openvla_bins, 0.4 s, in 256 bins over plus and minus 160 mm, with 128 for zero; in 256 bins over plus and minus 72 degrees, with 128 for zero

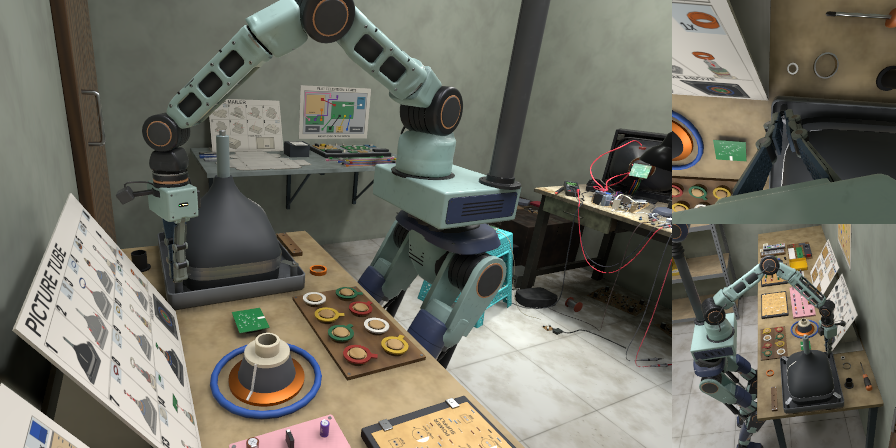R -324 94 875, -5 94 34, -69 -28 67, 7. Base. Camera 480, 6 -94 -34

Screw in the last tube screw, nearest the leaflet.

128 128 128 124 208 157 9 128 128 128
